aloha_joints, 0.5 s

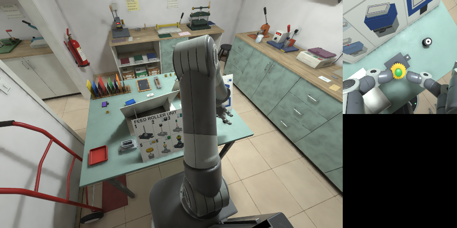R joints 4 34 -41 119 41 27 44, 473 -348 140, 18 -23 -96, -65 -76 5, 24, tips 0 -25 158, 30 118 163, 0 22 160, -30 118 163. Torso joints 860. Base. Head -20 50. Camera 12 130 865, 61 -22 -77, -34 -94 0
[0.064, 0.596, -0.713, 2.084, 0.719, 0.474, 0.776, 0.16, 0.000, -0.025, 0.158, 0.030, 0.118, 0.163, 0.000, 0.022, 0.160, -0.030, 0.118, 0.163, 0.860, 0.000, 0.000, 0.000, -0.349, 0.871]

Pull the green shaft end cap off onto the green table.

[0.126, 0.631, -0.635, 2.085, 0.800, 0.413, 0.731, 0.14, 0.000, -0.024, 0.158, 0.030, 0.125, 0.157, 0.000, 0.021, 0.160, -0.030, 0.124, 0.158, 0.860, 0.000, 0.000, 0.000, -0.348, 0.872]
